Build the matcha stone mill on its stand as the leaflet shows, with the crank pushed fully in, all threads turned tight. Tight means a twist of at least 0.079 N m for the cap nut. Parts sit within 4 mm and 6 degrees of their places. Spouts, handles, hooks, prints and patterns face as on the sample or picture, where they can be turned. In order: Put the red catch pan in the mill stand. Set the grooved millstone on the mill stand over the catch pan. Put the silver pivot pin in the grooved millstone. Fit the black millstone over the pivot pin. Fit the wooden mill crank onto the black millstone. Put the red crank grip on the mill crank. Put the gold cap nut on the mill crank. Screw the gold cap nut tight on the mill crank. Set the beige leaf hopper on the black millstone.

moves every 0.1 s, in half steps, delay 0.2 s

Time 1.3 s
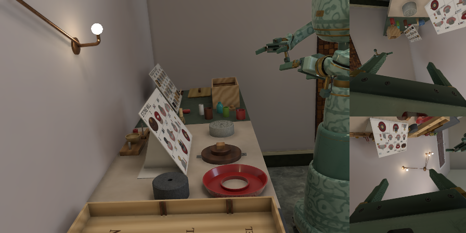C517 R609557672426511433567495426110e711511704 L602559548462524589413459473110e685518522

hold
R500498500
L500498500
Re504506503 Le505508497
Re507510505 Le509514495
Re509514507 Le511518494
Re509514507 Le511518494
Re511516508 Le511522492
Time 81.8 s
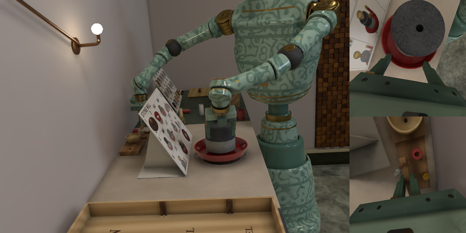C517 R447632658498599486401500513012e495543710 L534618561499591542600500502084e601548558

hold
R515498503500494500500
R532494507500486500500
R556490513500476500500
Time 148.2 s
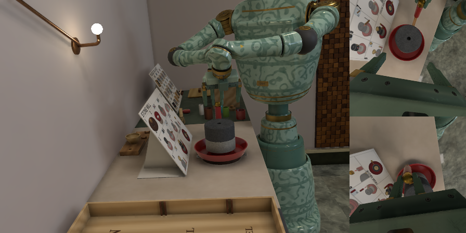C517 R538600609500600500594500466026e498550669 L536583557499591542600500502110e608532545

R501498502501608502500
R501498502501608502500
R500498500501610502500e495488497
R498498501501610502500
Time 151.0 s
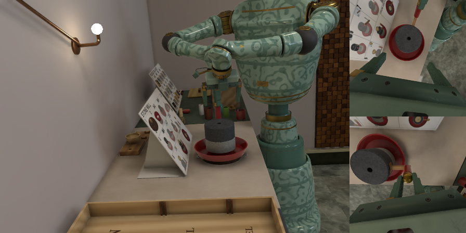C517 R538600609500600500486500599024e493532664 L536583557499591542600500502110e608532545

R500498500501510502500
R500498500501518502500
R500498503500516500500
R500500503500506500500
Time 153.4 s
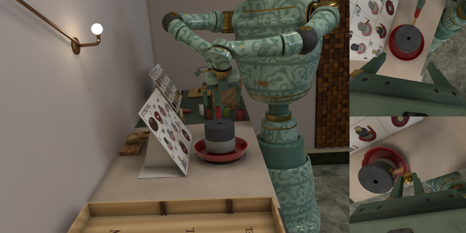C517 R539600609500600501523499597024e496509655 L537583556499591542600500502110e608532545

hold
hold
hold
R504500502500510500500e531434463
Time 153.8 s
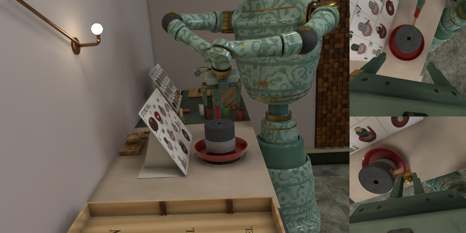C517 R538600609500600500523500597024e496509655 L536583557499591542600500502110e608532545

R503498500500518500500e558390442 Le500496500
R497496500501514502500e549416458
hold
hold
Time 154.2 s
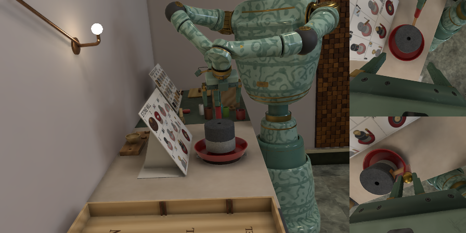C517 R539600609500600500531500595024e501498649 L536583557499591542600500502110e608532544

hold
hold
R503500500500510500500e533464474
R501500502500518500500e560442456
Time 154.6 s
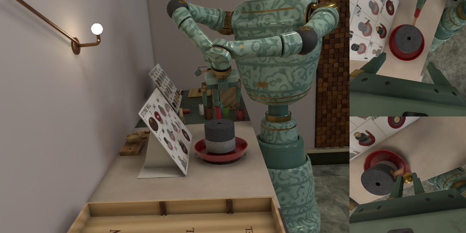C517 R538600609500600500531500595024e504494647 L536583557499591542600500502110e608532544

R500498500501514502500
hold
R500498500500502500500
hold
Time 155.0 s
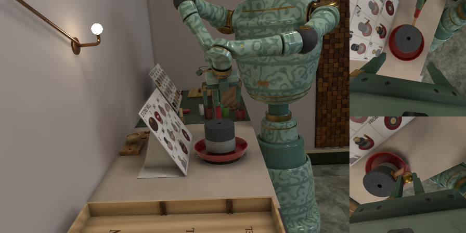C517 R538600609500600501540500592024e511487642 L537583557499591542600500502110e608532545

hold
R500498500498500501512
hold
hold
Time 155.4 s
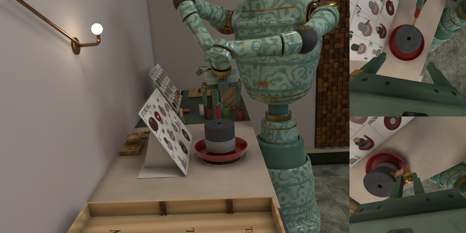C517 R538600609500600500540500592024e512487642 L536583557499591542600500502110e608532545

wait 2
R501498502
R501496502
hold
R500496500500492500500
R500496500500454500500
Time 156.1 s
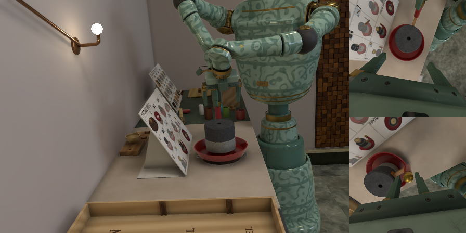C517 R538600609500600500540500592036e512486642 L536583557499591542600500502110e608532545

R501498502502412499500e472526519
R503500503502392499500e445562537
R501500502500386500500e429592556
R497500500497386500500e447582546
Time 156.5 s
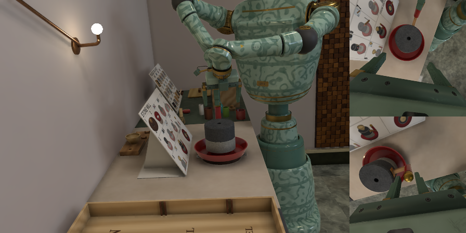C517 R538599609500600500509500600036e509488644 L536583557499591542600500502110e608532545

R497502503500388500500
R500498500500386500500
R503500500500384500500
R501500502499386498500
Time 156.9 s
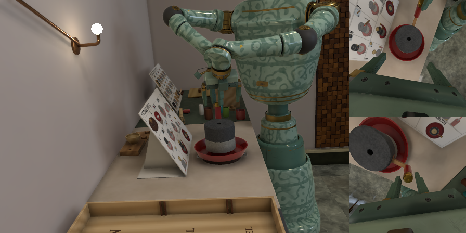C517 R538599609500600500434500575036e498503653 L536583557499591542600500502110e608532545

R501500502499386498500
R501500502500386500500
R501500502500394500500
R502498499500432500500
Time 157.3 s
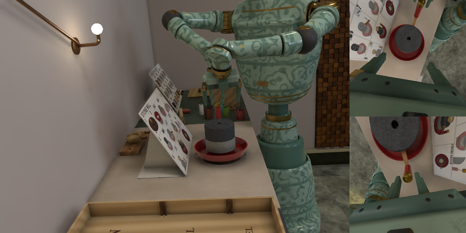C517 R538599609500600500400500501036e496507655 L536583557499591542600500502110e608532545

hold
R501500502500496500500
R501500502
hold
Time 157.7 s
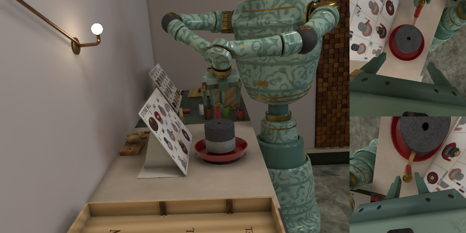C517 R538599609500600500412500452036e496510656 L536583557499591542600500502110e608532545

R500498500500500500485
hold
hold
hold
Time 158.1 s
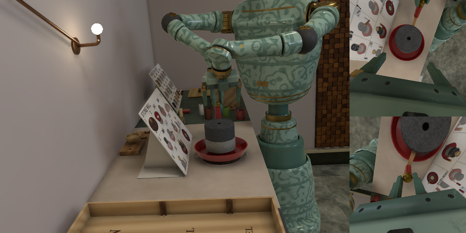C517 R538599609500600500412500452025e495510656 L536583557499591542600500502110e608532545

R501500502500508500500
R501500502500544500500
R501500502500582500500
R500498500501602502500
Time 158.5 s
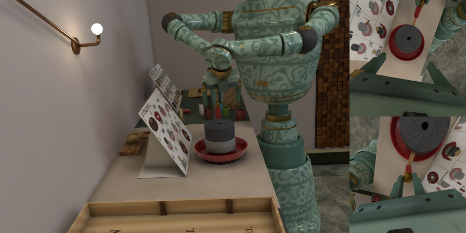C517 R538600609500600500407500463024e496509656 L536583557499591542600500502110e608532545

R500498500501604502500
R500498500501606502500
R501498502498606501500
R501500502498606501500
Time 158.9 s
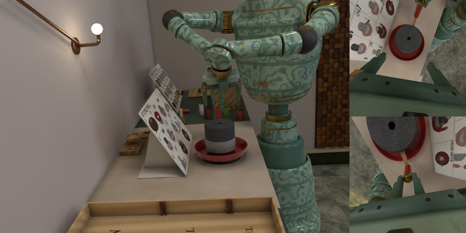C517 R538600609500600500404500527024e497506654 L536583557499591542600500502110e608532545

R500500500501600502500
R500498500501562502500
R500498500500524500500
R500500500500504500500
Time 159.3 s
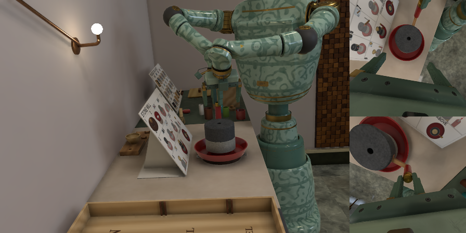C517 R538600609500600500446500584024e498503653 L536583557499591542600500502110e608532545

hold
R500500500500500500512
hold
hold
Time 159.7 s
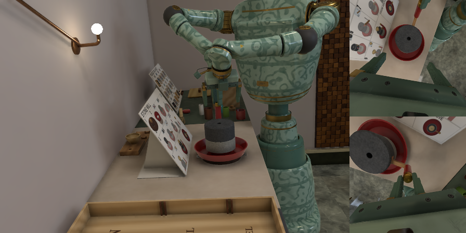C517 R538599609500600500449500586024e499502652 L536583557499591542600500502110e608532545

R501498502
R501498502500492500500
R501498502500456500500
R501500502500418500500
R501500502500398500500
